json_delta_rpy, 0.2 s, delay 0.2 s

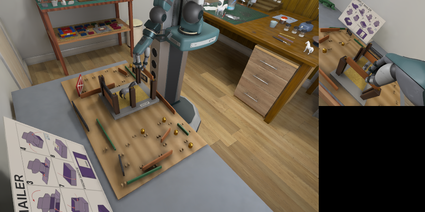R 190 -397 155, 12 1 -99, 11 -99 1, 0, tips 16 40 125, 24 56 125, 7 54 125. Base. Camera 851 -787 653, -56 43 -70, 56 82 6

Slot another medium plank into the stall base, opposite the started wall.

{"arm": {"position": {"x": 0.0, "y": 0.0, "z": -13.5}}}
